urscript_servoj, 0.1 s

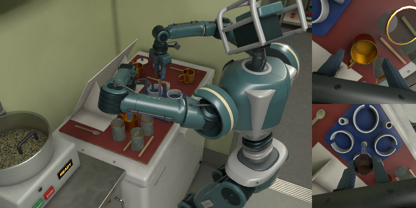R joints 98 8 -89 77 97 -93 -14, 486 20 186, 1 1 -100, -99 12 -1, 33. L joints 111 48 -121 105 -80 73 -78, 454 238 108, 0 1 -100, -77 63 1, 80. Torso joints 407. Base. Camera -396 878 1007, 56 -53 -63, -69 -72 -1
servoj([1.7029, 0.1436, -1.5548, 1.3371, 1.6874, -1.6222, -0.2482]) # right
rq_move(179) # right
servoj([1.9413, 0.8395, -2.1044, 1.8265, -1.3919, 1.2803, -1.3641]) # left
rq_move(70) # left
set_torso([0.407])
set_base([0.000, 0.000, 0.0000])

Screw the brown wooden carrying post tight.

servoj([1.7170, 0.1406, -1.5734, 1.3334, 1.7068, -1.6166, 0.2296]) # right
rq_move(192) # right
servoj([1.9428, 0.8395, -2.1040, 1.8275, -1.3913, 1.2815, -1.3635]) # left
